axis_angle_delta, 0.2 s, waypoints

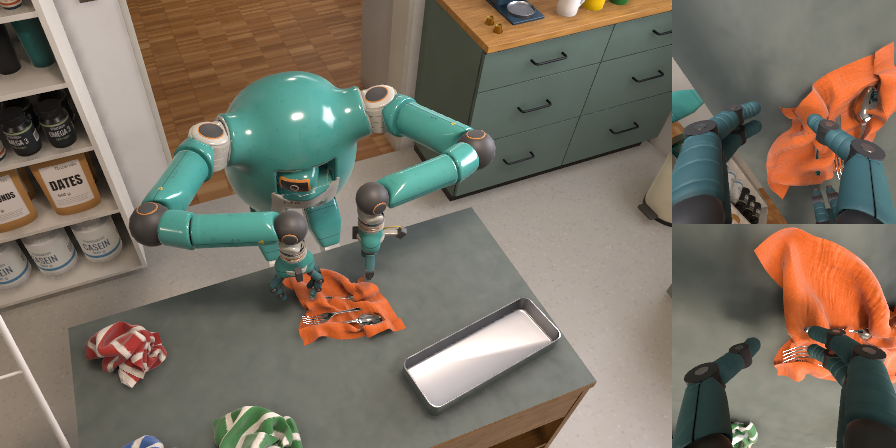R 478 -121 928, 0 1 -100, -1 100 1, 53, tips 0 -35 146, 12 34 146, -12 34 147. L 456 69 932, -1 1 -100, 94 -34 -1, 51, tips 0 35 145, 12 -33 147, -12 -33 147. Base. Camera 1274 -280 2101, -62 20 -76, 32 95 -1

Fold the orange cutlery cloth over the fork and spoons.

right position: -1.8 0.5 0.0; rotation: 0.18 0.96 -0.19 0.2; gripper: 5.3; thumb: 0.0 0.0 0.0; index: 0.0 0.0 0.0; middle: 0.0 0.0 0.0
left position: 0.8 -0.5 0.0; rotation: -0.03 -0.05 1.00 9.0; thumb: 0.0 0.0 0.0; index: 0.0 0.0 0.0; middle: 0.0 0.0 0.0
base: 0.0 0.0 0.0
